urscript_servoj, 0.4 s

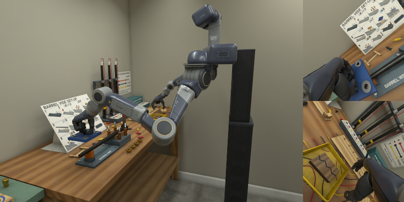R joints 74 93 -122 79 84 -22 0, 524 -496 89, 3 -25 -97, 99 16 -1, 69, tips 15 4 124, 24 89 125, 6 89 125, -10 40 65, -22 40 58. L joints 63 53 -54 83 47 -72 -3, 570 409 162, 6 0 -100, -100 1 -6, 3, tips 16 -33 107, 19 -56 109, 6 -45 63, -10 -43 56, -22 -42 51. Torso joints 651. Base. Camera -58 1121 501, 36 -91 -20, -93 -37 -2
servoj([1.2920, 1.6291, -2.1252, 1.3727, 1.4696, -0.3802, -0.0054]) # right
rq_move(71) # right
set_thumb([0.015, 0.004, 0.124]) # right
set_index([0.024, 0.089, 0.125]) # right
set_middle([0.006, 0.089, 0.125]) # right
set_ring([-0.010, 0.040, 0.065]) # right
set_little([-0.022, 0.040, 0.058]) # right
servoj([1.1077, 0.9257, -0.9406, 1.4493, 0.8169, -1.2633, -0.0575]) # left
rq_move(248) # left
set_thumb([0.016, -0.033, 0.107]) # left
set_index([0.019, -0.056, 0.109]) # left
set_middle([0.006, -0.045, 0.063]) # left
set_ring([-0.010, -0.043, 0.056]) # left
set_little([-0.022, -0.042, 0.051]) # left
set_torso([0.651])
set_base([0.000, 0.000, 0.0000])

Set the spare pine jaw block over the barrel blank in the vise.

servoj([1.3350, 1.3836, -1.7440, 0.9829, 1.8399, -0.6970, -0.9251]) # right
rq_move(70) # right
set_little([-0.022, 0.040, 0.059]) # right
servoj([1.1072, 0.9304, -0.9394, 1.4532, 0.8173, -1.2694, -0.0540]) # left
rq_move(255) # left
set_thumb([0.018, -0.045, 0.099]) # left
set_index([0.024, -0.034, 0.089]) # left
set_middle([0.006, -0.045, 0.064]) # left
set_ring([-0.010, -0.042, 0.056]) # left
set_little([-0.021, -0.041, 0.051]) # left
set_torso([0.652])
